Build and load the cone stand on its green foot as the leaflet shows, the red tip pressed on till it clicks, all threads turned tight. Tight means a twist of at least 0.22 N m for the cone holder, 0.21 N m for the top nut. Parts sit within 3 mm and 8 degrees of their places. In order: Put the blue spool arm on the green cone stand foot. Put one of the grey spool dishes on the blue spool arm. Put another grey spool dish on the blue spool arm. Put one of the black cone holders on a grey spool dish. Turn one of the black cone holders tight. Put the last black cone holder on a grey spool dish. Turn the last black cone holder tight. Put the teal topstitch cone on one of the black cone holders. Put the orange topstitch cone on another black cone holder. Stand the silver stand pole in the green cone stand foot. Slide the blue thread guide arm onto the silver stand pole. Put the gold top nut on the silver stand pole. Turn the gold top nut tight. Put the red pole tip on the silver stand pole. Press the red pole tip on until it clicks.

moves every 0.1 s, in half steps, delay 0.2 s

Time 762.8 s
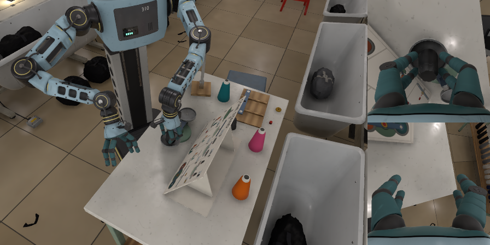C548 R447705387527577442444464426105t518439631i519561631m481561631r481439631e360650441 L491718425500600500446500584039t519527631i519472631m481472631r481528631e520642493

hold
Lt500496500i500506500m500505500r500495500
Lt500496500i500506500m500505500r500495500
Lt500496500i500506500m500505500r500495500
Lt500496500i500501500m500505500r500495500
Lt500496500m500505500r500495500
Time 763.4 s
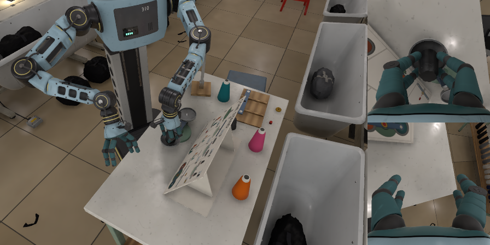C548 R447705387527577442444464426105t518439631i519561631m481561631r481439631e360650441 L491718425500600500446500584025t519521631i519480632m481480631r481520631e520642493

Lt499500500i500502499m500501500r500499500
Lt500497499i500511497m500507498r500494498
Lt500494498i500516495m500512496r500489496
L501498503500508500500t500493498m500512496r500488496
L501498503500546500500i500513496
L501498504500588500500t500492498r500488496
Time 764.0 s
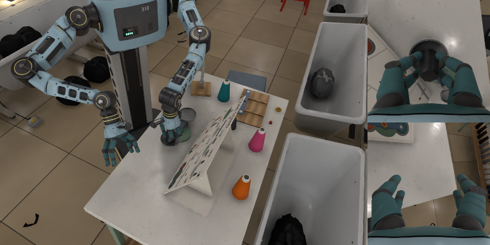C548 R447705387527577442444464426105t518439631i519561631m481561631r481439631e360650441 L491718425500600500447500585022t519520631i519482631m481483631r481518631e520642493

L501498504500622500500
L501498504500636500500t499493497i500512495e495496496
L501498503500640500500t499493497i500514495m500510496r500488495
L501498503500642500500t499493497i500515494m500511495r500487495
L503498503500642500500t499492497i500516493m500512495r500486494
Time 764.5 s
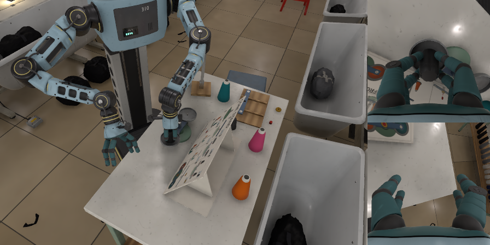C548 R447705387527577442444464426105t518439631i519561631m481561631r481439631e360650441 L491718425500600500523500597019t520517630i519482631m481484630r481517631e520642493

L503500503500642500500i500517493r500485494e494498498
L504500501501644498500i500518493m500510496
L506500502499644497500i500517493
L508498503499644497500
L509498503500638500500
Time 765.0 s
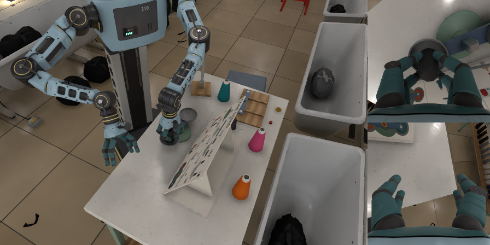C548 R447705387527577442444464426105t518439631i519561631m481561631r481439631e360650441 L490718425500600501594500533017t522514629i519480631m481488629r481514630e519642493

L509498505500602500500
L509500505501560498500
Li500522493m500507496r500492497
hold
hold
